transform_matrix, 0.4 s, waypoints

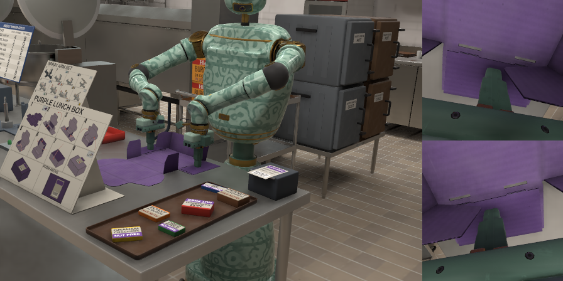R 434 -136 917, 0 1 -100, 100 -2 0, 0. L 439 133 916, 1 -1 -100, -100 2 -1, 0. Base. Camera 1675 1295 1498, -72 -64 -28, -67 74 4
right matrix: 0.017 1.000 -0.001 0.434 1.000 -0.017 0.006 -0.136 0.006 -0.001 -1.000 0.917; gripper: 0.000
left matrix: -0.018 -1.000 0.005 0.439 -1.000 0.018 -0.010 0.133 0.010 -0.006 -1.000 0.916; gripper: 0.000
base: 0.000 0.000 0.000

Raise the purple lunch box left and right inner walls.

right matrix: 0.016 1.000 -0.002 0.434 1.000 -0.016 0.005 -0.151 0.005 -0.002 -1.000 0.946
left matrix: -0.018 -1.000 0.006 0.439 -1.000 0.018 -0.010 0.149 0.010 -0.006 -1.000 0.947
